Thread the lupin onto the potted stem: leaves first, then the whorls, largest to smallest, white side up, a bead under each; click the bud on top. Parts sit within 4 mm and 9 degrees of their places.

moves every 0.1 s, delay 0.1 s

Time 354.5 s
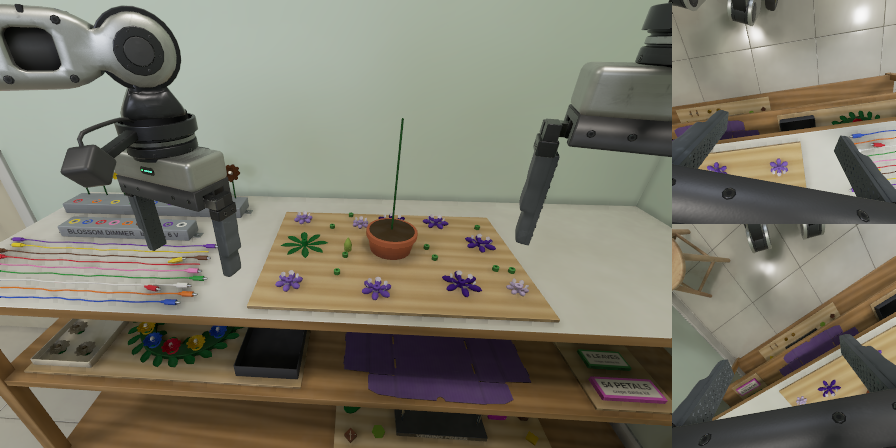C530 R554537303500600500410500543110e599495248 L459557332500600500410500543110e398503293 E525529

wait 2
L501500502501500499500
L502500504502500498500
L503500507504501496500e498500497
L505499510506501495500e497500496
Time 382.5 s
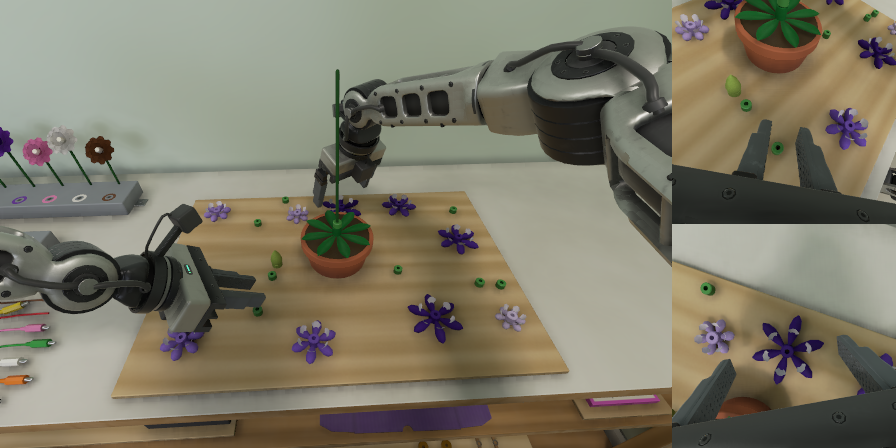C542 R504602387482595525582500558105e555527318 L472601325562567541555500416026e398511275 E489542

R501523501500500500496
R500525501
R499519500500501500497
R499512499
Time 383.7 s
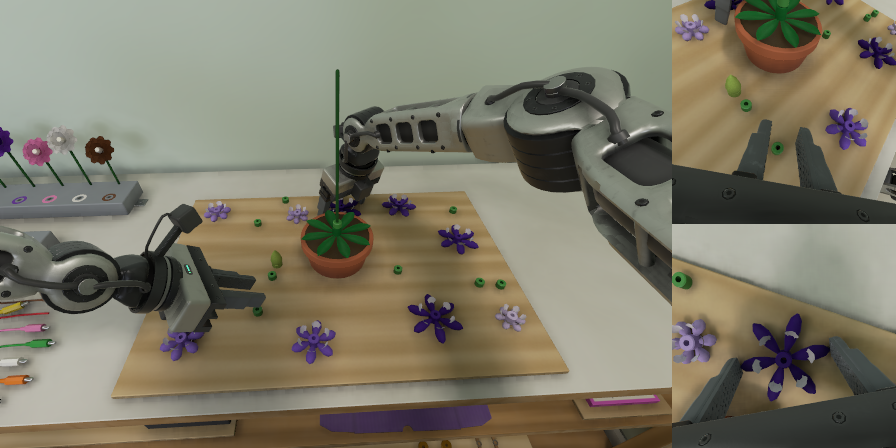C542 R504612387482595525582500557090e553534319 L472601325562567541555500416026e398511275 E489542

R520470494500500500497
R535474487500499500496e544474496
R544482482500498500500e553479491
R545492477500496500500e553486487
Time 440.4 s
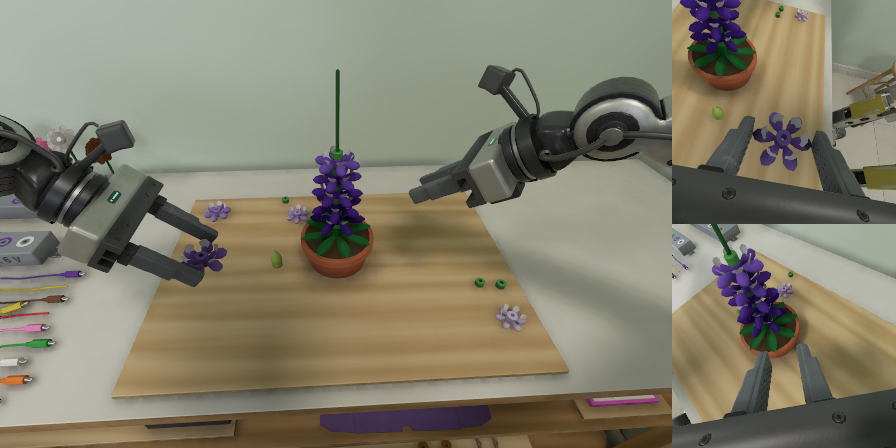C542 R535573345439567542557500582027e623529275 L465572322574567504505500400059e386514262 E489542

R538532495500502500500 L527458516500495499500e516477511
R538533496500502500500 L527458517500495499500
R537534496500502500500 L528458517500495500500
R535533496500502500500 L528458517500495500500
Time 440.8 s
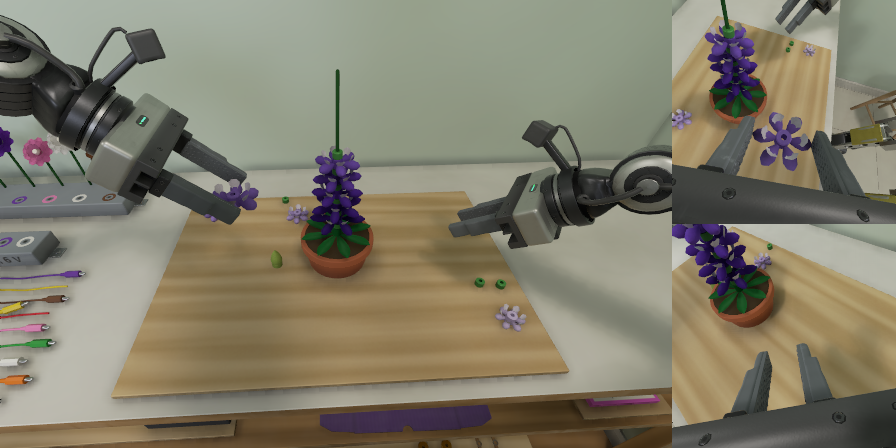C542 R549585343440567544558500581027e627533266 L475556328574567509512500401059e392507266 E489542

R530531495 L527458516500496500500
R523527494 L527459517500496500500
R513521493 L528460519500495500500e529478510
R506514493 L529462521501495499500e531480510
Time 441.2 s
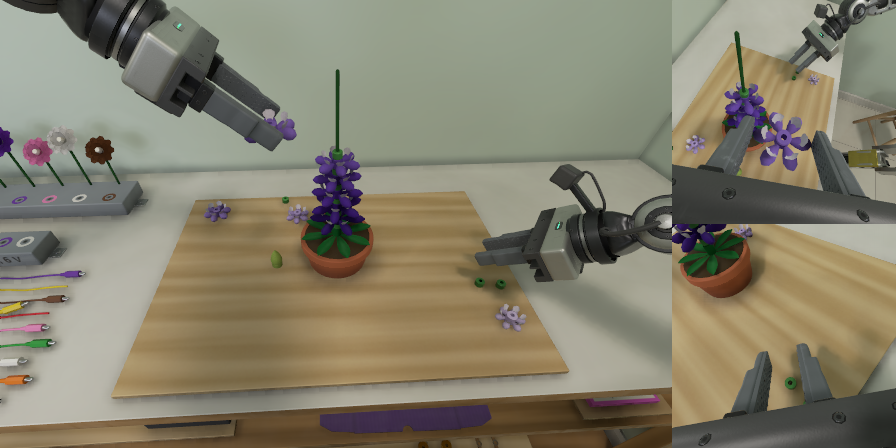C542 R561598341440567544560500580027e629535259 L487538336573567513518500402059e402497271 E489542

R502507495 L526471522
L522482523500498500500
L516492520
L510498515
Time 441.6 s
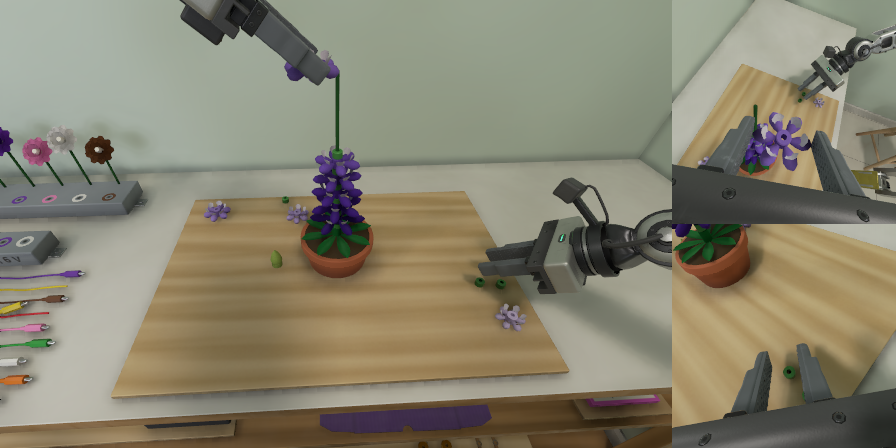C542 R562601339440567544560500580027e629535258 L498527345572567517523500403059e415491276 E489542

R499500500 L504500508
L501500503
hold
hold
R500512500500501500497 L505500509
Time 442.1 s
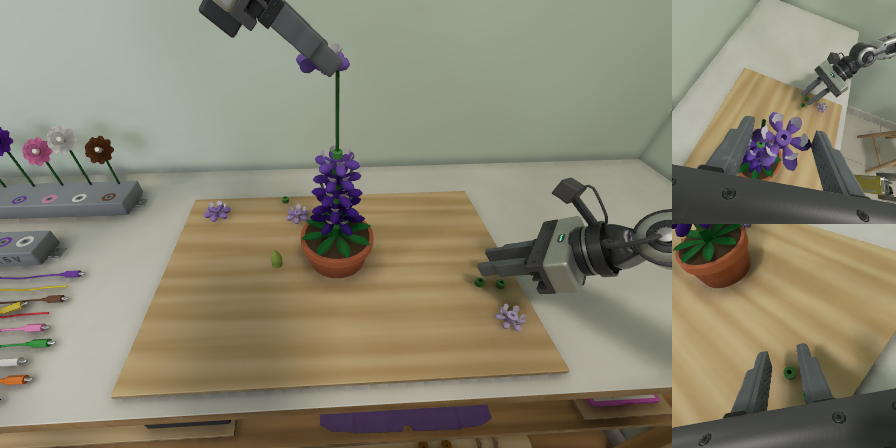C542 R562601339440567544560500580027e629535258 L500527348572567517523500403059e419493279 E489542

R499523499 L510500517
R500525499500500500497 L512502517
R500519500 L508502512
R500512499500500500497 L503504506
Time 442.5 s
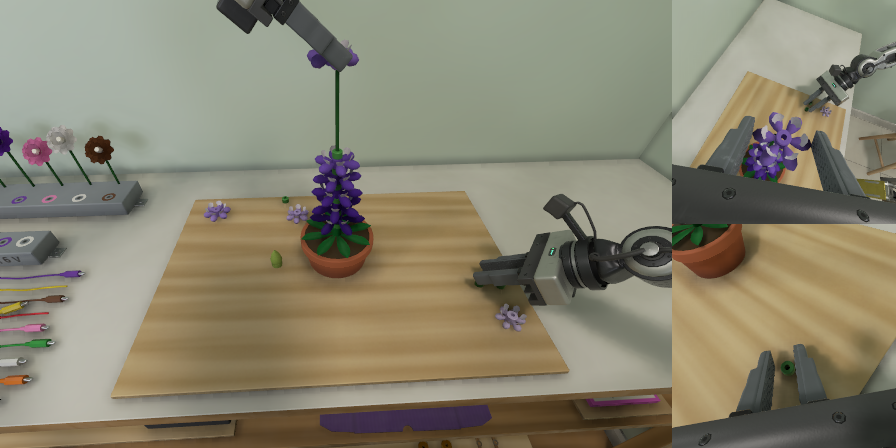C542 R561608339440567545560500580021e628535262 L503527353572567517523500403059e425495283 E489542

R500505500 L501506502
R500502500500500500497 L500508500
L500511500
R500500500500500500497 L500516500
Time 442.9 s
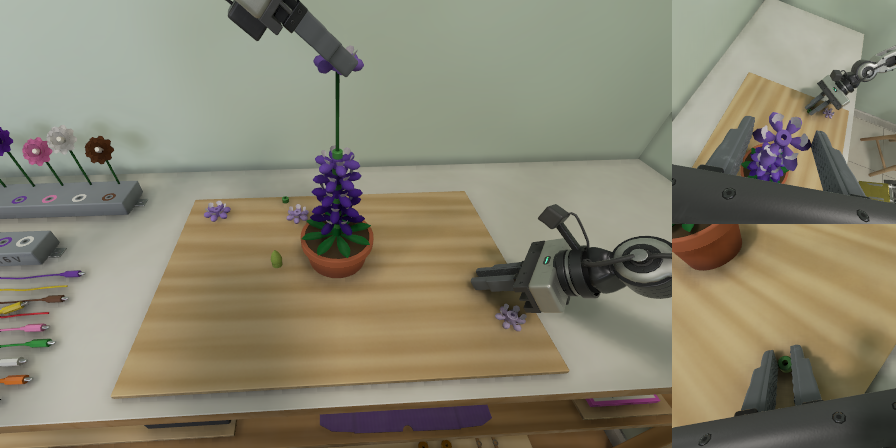C542 R561611339440567545560500580015e627535264 L504529355572567517523500403059e426496285 E489542

L500521500
L500533500e494510503
L500542500e494514505
L500542500e494516505
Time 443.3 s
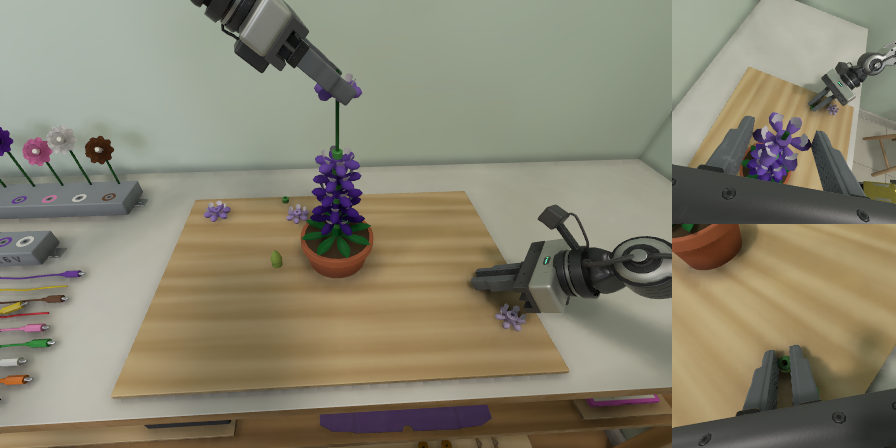C542 R561611339440567545560500580014e627535264 L504539355572567517523500403060e424500286 E489542

R500498500 L499536500e495516505
R500488500 L499524500e497511504
R500477500 L500512500500500500510e499505502
R498476500 L500504500
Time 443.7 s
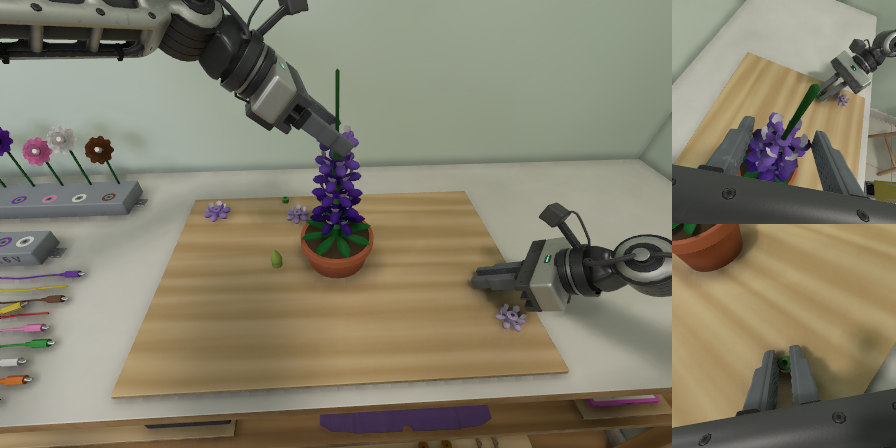C542 R561609339440567545560500580014e628535263 L504555355572567517523500403059e422506288 E489542

R496481501
R496490501 L500500500
hold
hold
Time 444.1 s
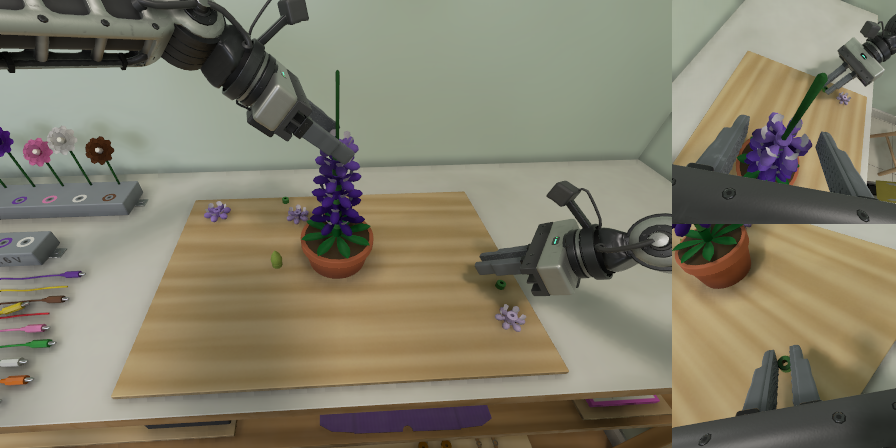C542 R560602339440567545560500580014e629535259 L504556355572567517523500403069e422507288 E489542

hold
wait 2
R497487501 L487498498
R493474502 L472498498500499500500
R484463504500499499500 L459502505500494499500
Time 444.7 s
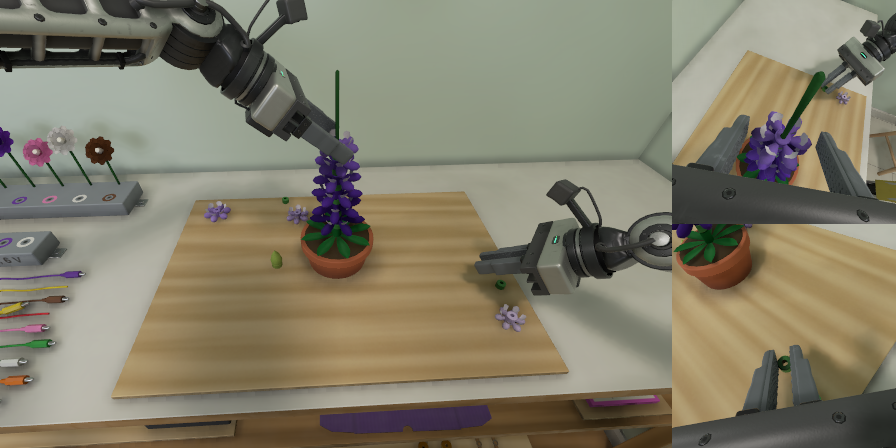C542 R560600339440566545560500580014e628535259 L502556354572567517523500403069e420506287 E489542

R477459506 L454508514500488500500
R473457507500498500500 L454514523500483500500
R473457507 L458518529500482500500
R472457507500498500500 L460523530500481500500e494507499
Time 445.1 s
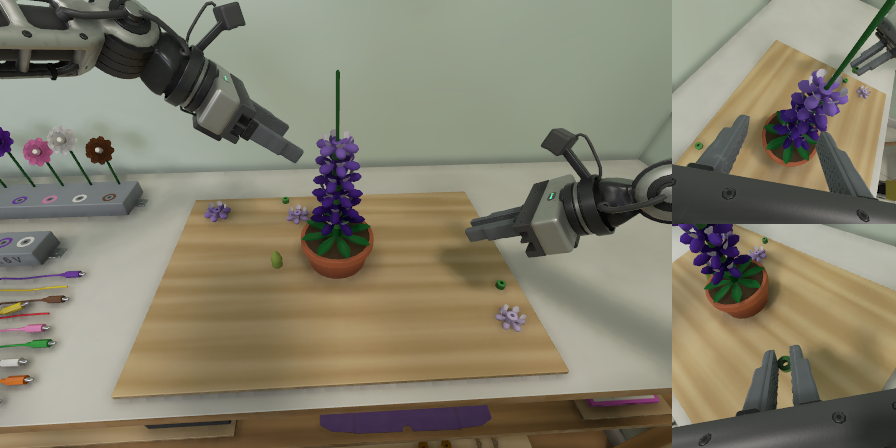C542 R551583342440567544559500581014e628534262 L483558360569567528538500407069e410508283 E489542

R472457507 L461527528500481500500e496507500
R472457507500498500500 L463531525500481500500
R472457507 L465535522500481501500
R472457508500499501500 L467539520500481501500
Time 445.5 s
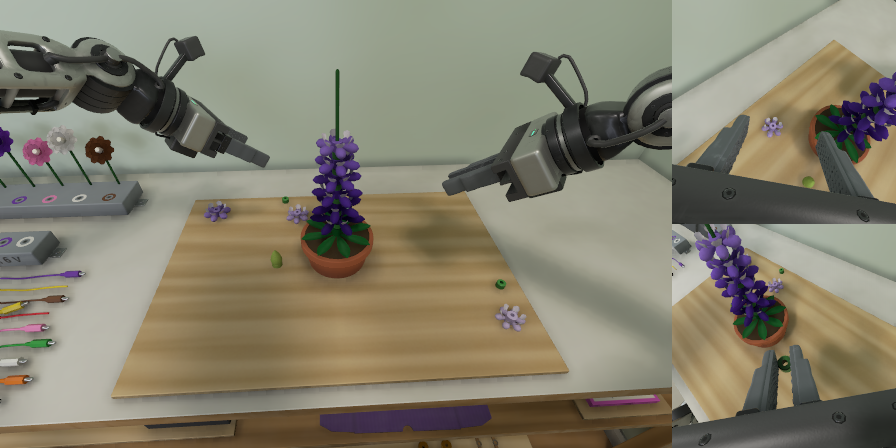C542 R538561345439567542556500583014e624528275 L465572373557567548565499424069e408513283 E489542

R472457507500498501500 L468541518501482500500
R472458507e481476526 L469543516500486500500
R471458508500498500500 L469541515500490500500
R470459508 L472535514
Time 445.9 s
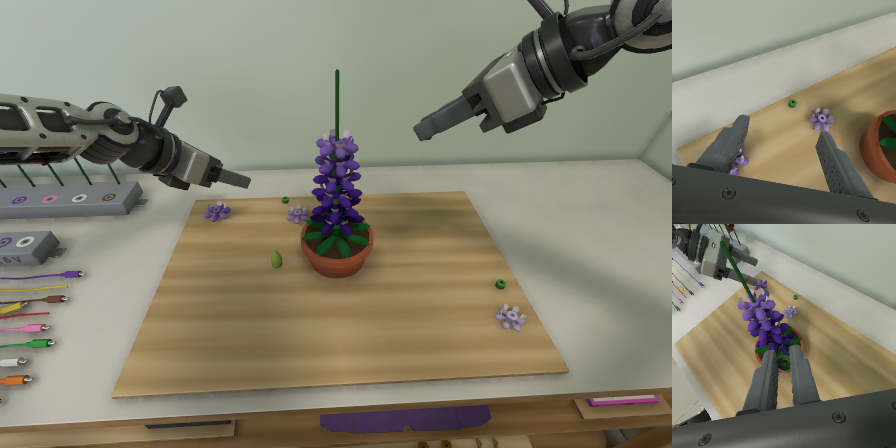C542 R527545348438567541555500584014e618522283 L452587380545567559580500440069e408520285 E489542

R469462508500499500500 L475528512
R469471509500499500500 L480519508
R470482508 L486511505
R476492507 L492504503
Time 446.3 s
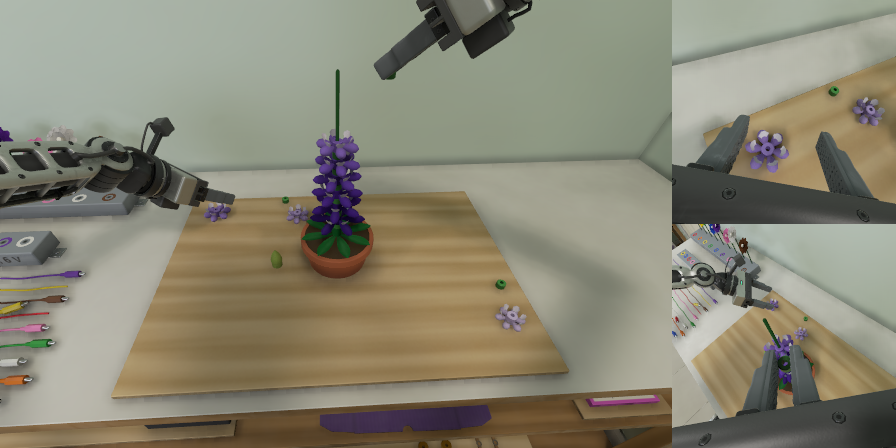C542 R514529351437567539553500585014e608512294 L442600385543567561582500443069e408534286 E489542

R483497505
R492500503
hold
hold
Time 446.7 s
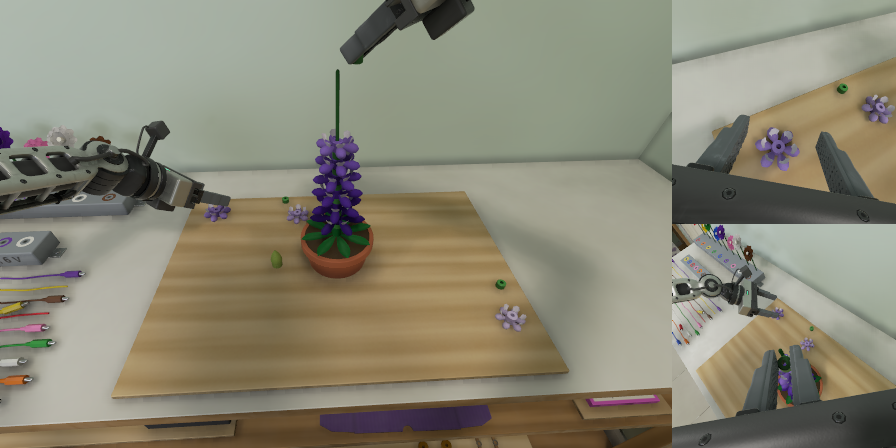C542 R506527354437567539553500585014e601509298 L439601386543567561582500443069e408536286 E489542

R500500500
R498500500 L500502500500500500497
R490501503 L500511500500500500496
R483503505 L501521500
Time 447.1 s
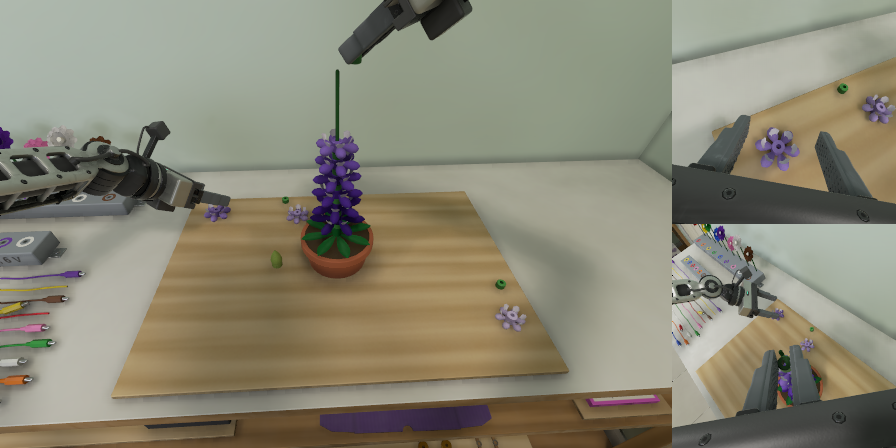C542 R505527354437567539553500585014e601509298 L439601386542567561582500443065e408536286 E489542

R486505504 L500524500500501500497
R495506502 L500519500
R500508500 L500511500500500500497
R501511500 L501505500
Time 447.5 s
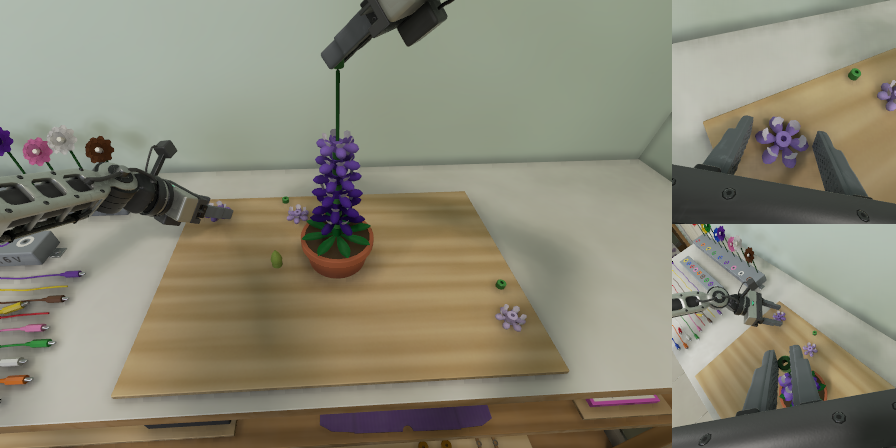C542 R501529355437567539553500585014e597508301 L440610386543567561582500442059e410543287 E489542

R500514500 L500502500500500500497
R500517500e503504499
R500526500e504506499 L500500500500500500497
R500533500
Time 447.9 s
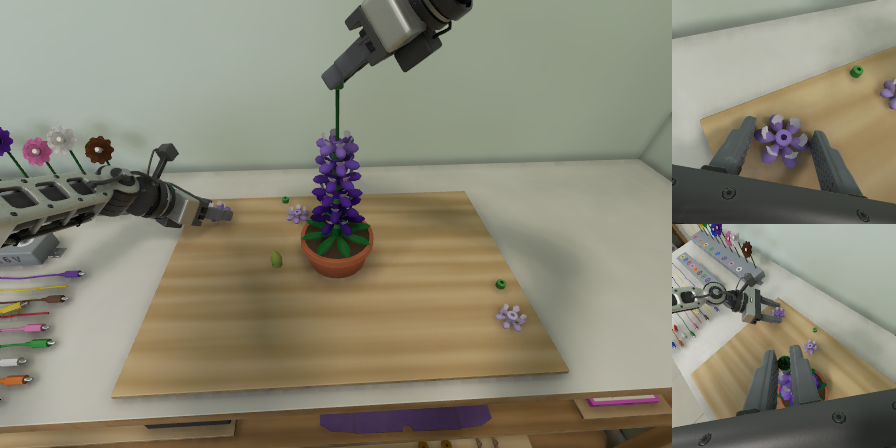C542 R501536355437567539553500585014e598510301 L440611386543567561582500442055e411544287 E489542

R500534500
R500528500
R500519499 L500500500500500500497
R500510500500500500507 L500500500500500500496
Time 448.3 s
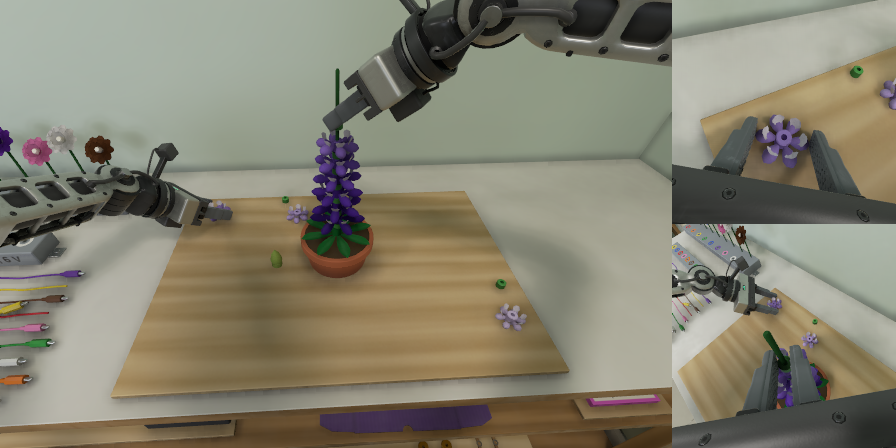C542 R501550355437567539553500585014e600515302 L440611386543567561582500442053e411544287 E489542

R500504500 L500500500500500500509
L500500500500500500497
L500500500500500500496
L500500500500500500509
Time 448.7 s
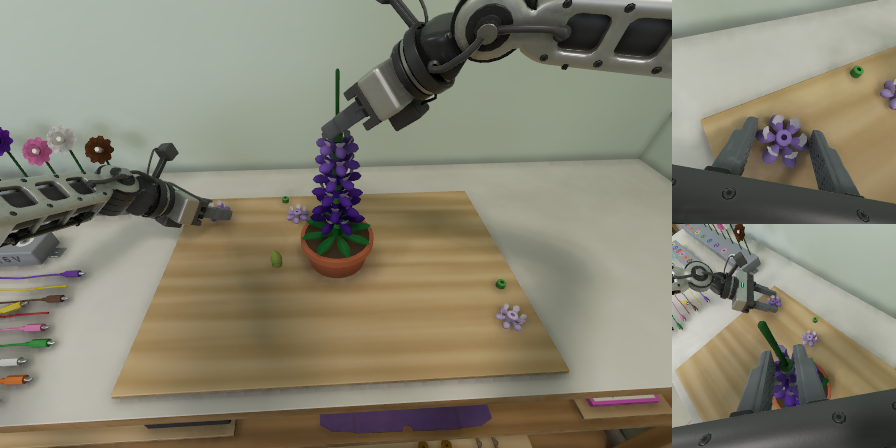C542 R501551355437567539553500585021e600516302 L440611386543567561582500442053e411544287 E489542

L500500500500500500509
hold
hold
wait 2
R511497494 L500487500
